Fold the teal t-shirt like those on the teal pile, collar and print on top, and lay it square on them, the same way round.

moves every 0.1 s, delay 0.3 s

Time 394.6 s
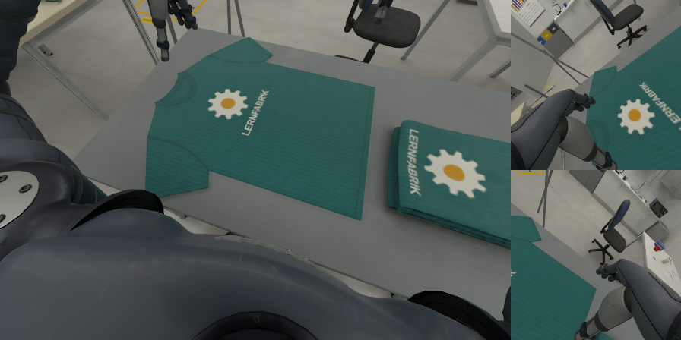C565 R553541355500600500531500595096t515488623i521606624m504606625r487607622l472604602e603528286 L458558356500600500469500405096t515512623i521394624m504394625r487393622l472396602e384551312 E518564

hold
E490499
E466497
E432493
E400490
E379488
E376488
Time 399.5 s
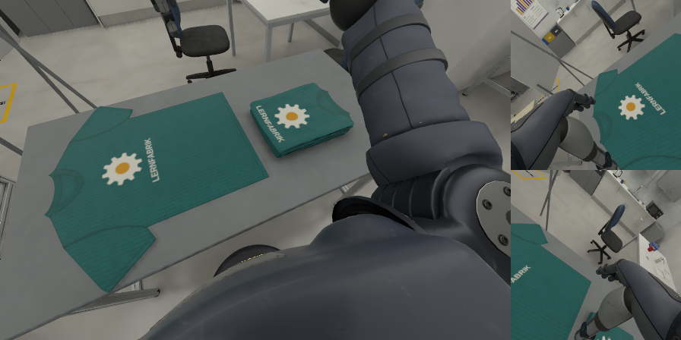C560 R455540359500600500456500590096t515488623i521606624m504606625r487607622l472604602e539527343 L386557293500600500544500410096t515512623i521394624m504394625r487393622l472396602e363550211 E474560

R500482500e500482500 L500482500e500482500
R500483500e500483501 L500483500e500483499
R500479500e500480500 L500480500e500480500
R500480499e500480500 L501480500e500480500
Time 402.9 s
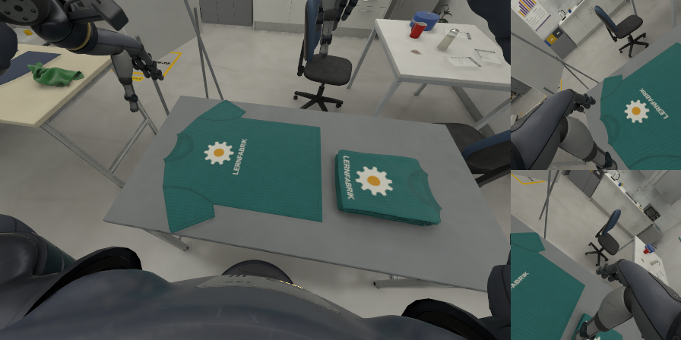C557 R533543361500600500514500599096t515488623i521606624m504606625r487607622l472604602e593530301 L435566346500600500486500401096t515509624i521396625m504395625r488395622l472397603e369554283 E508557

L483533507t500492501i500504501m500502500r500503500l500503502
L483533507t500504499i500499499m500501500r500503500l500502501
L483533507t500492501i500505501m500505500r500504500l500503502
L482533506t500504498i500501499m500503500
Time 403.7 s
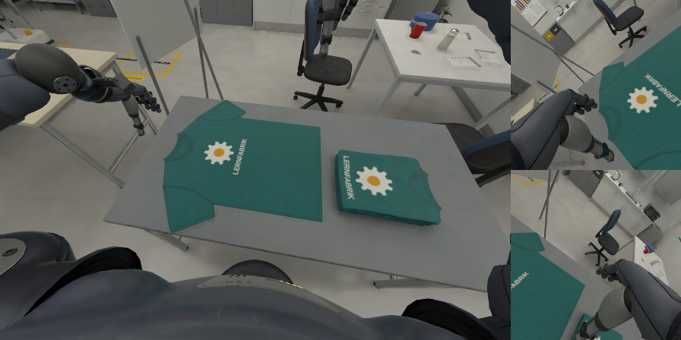C557 R533543361500600500514500599096t515488623i521606624m504606625r487607622l472604602e593530301 L420594352500600500485500401081t515499626i521405626m504403625r488403622l472402606e363552267 E508557

L483532506t500493501i500503500r500503500l500504502
L484530506500500500500t500497500m500502500l500499500
L487526505t500495500i500505500m500502500r500502500l500502501
L491519504t500487500i500509500m500504500
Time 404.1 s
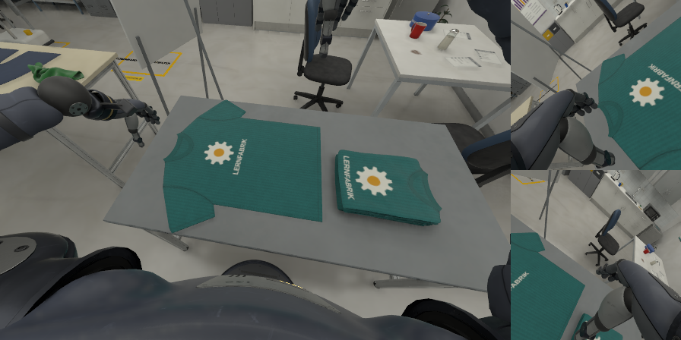C557 R533543361500600500514500599096t515488623i521606624m504606625r487607622l472604602e593530301 L413609355500600500484500401079t515501625i521407625m504407625r488406621l472405607e363552265 E508557

L493513502t500498500i500502500m500501500
L496506501t500504499i500497500
L499502500i500495500
hold
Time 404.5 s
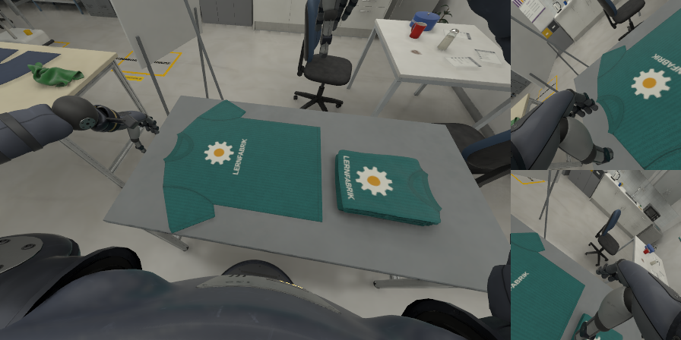C557 R533543361500600500514500599096t515488623i521606624m504606625r487607622l472604602e593530301 L408619357500600500484500401063t515491625i521414625m504410625r488408621l472407608e363553265 E508557

Lt500501500
hold
R499501500500500501500
R496502500500500503500
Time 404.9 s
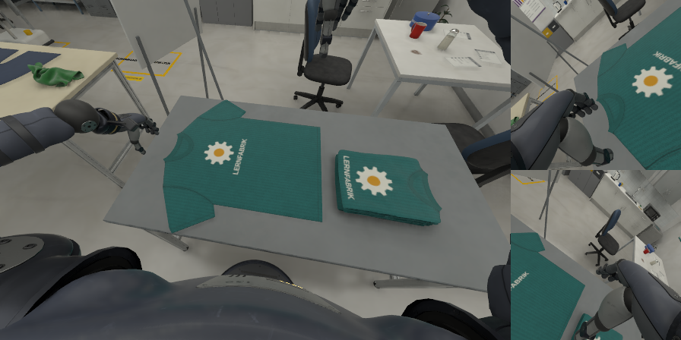C557 R533543361500600500514500599096t515488623i521606624m504606625r487607622l472604602e593530301 L407620357500600500484500401073t515497624i521409625m504410625r488409621l472408608e363553266 E508557

R492504499499500506500e501503500
R487507498498500510500e503503499
R483508497498500514500e504504499
R478509496497500518500e507508498
R474510493495501521500e506510499
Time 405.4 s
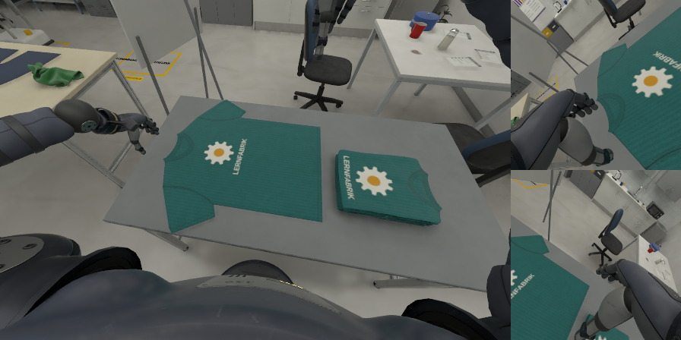C557 R529545360491600499514503599096t515488623i521606624m504606625r487607622l472604602e594531301 L407620357500600500484500401073t515497624i521409625m504410625r488409621l472408608e363553265 E508557

R471509491493502525500e506512499
R468506489490502528500e508514498
R466503486487504531500e509514497
R465499483484506534500e510514496
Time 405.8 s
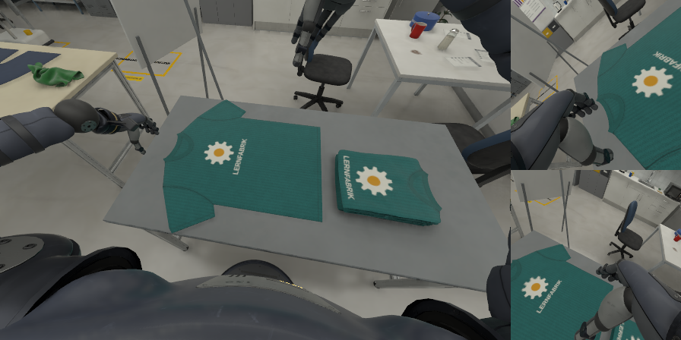C557 R517549357462592492513514598096t515488623i521606624m504606625r487607622l472604602e597535301 L407620357500600500484500401073t515497624i521409625m504410625r488409621l472408608e363553266 E508557

R466494481480507537500e511516495
R469488481476508539500e509517496
R473482483471510540500e511517494
R479476485467511542500e510518494
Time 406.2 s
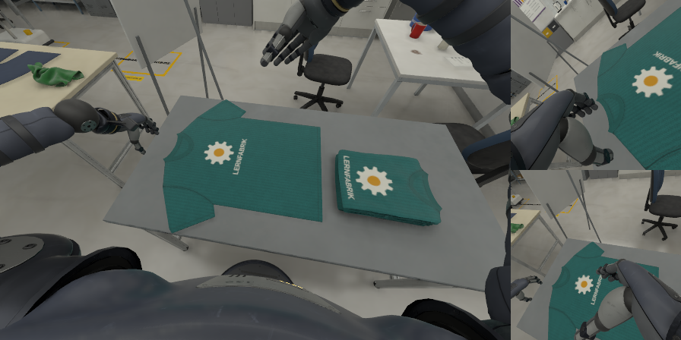C557 R502548351427566480508537593096t515488623i521606624m504606625r487607622l472604602e599539300 L407620357500600500484500401073t515497624i521409625m504410625r488409621l472408608e363553265 E508557

R486473489462511543500e512521493
R495471495458511543500e512520491
R504472503454512543500e512520490
R513475511450512543500e512521489
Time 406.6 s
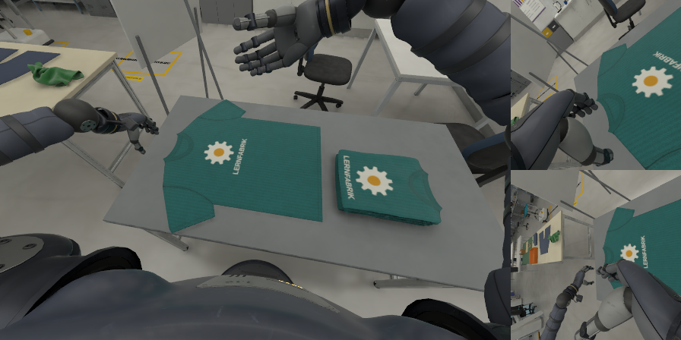C557 R491537344402503478487573567096t515488623i521606624m504606625r487607622l472604602e604546298 L407619357500600500484500401073t515497624i521409625m504410625r488409621l472408608e363553265 E508557

R521483518447511543500e511521489
R529491524446510543500e512520487
R535502528445510544500
R540514531445511544500
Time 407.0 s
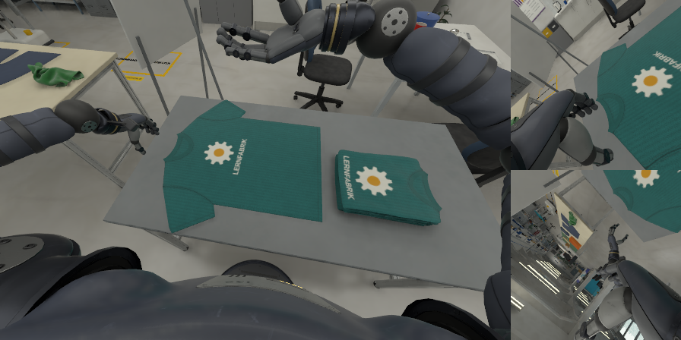C557 R494523348421441517443581516096t515488623i521606624m504606625r487607622l472604602e608555294 L407620357500600500484500401073t515497624i521409625m504410625r488409621l472408608e363553266 E508557

R542528530445511543500
R543540527446511543500e509519485
R543550522448513543500e509516485
R541559515450515541500e510514484
